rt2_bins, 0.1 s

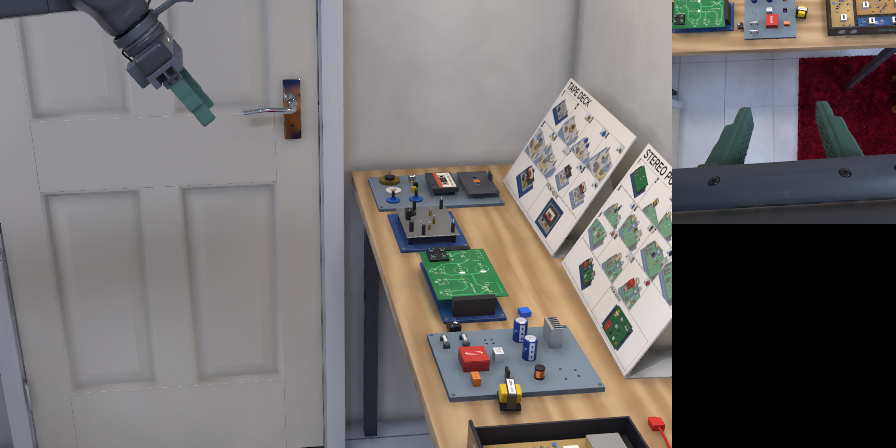R 558 106 1302, 58 1 -81, 5 -100 2, 56. Base. Camera 613 -1221 1728, 9 90 -42, 99 -10 -1

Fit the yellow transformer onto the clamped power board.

0 128 128 128 128 128 128 125 128 128 128
